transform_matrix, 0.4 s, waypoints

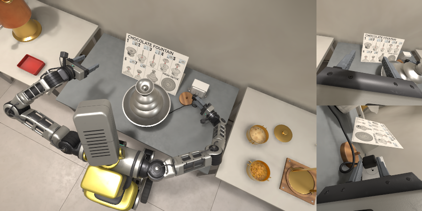R 554 -337 74, 55 84 -2, 7 -2 100, 39. L 434 247 420, 85 -24 -47, -27 -96 0, 78. Base. Camera 4 -233 1263, 34 10 -93, 30 -95 1
right matrix: -0.833 0.074 0.548 0.554 0.548 -0.023 0.836 -0.337 0.074 0.997 -0.022 0.074; gripper: 0.039
left matrix: 0.451 -0.273 0.850 0.434 -0.124 -0.962 -0.243 0.247 0.884 0.004 -0.468 0.420; gripper: 0.078
base: 0.000 0.000 0.000

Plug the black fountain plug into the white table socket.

right matrix: -0.877 0.050 0.478 0.558 0.478 -0.015 0.878 -0.340 0.051 0.999 -0.011 0.069; gripper: 0.030
left matrix: 0.452 -0.273 0.849 0.435 -0.125 -0.962 -0.243 0.247 0.883 0.004 -0.469 0.420
